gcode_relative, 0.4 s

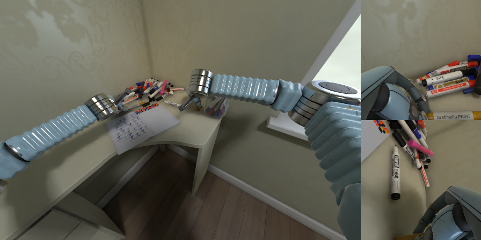R 711 -210 41, -1 -49 -87, 99 11 -7, 0, tips 17 69 128, 19 98 126, 6 66 75, -9 62 61, -21 61 53. L 774 158 16, 32 -45 -84, -81 -58 0, 0, tips 17 -76 127, 22 -100 128, 6 -69 80, -9 -62 63, -21 -61 55. Camera 219 -17 383, 74 -15 -66, -21 -98 0

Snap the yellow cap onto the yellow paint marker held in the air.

T1 G91 G1 X0.7 Y8.2 Z30.0 A0.6 B0.2 C0.0 S0.0
T1 M100 (thumb) 1.0 1.2 -0.3
T1 M100 (middle) 0.0 -0.3 -2.0
T1 M100 (ring) -1.0 1.8 -2.5
T1 M100 (little) -0.5 1.1 -2.4
T2 G91 G1 X-7.2 Y7.6 Z5.3
T2 M100 (thumb) 1.0 1.4 0.5
T2 M100 (index) 0.2 0.0 -0.3
T2 M100 (ring) 0.3 -0.2 -2.3
T2 M100 (little) -0.5 -1.1 -2.4
